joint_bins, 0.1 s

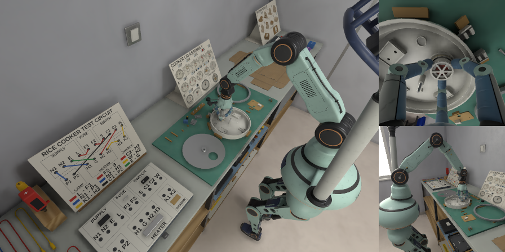R joints 4 38 101 0 33 65, 490 -38 45, 0 -1 -100, 36 -93 1, 37, tips 0 -26 145, 23 14 146, -22 13 146. Torso joints 283. Base. Camera 99 831 967, 39 -54 -74, -79 -62 4

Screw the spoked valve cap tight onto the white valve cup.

128 128 128 128 128 140 40 128 128 128 128 128 128 128 128 128 128 128 128 128
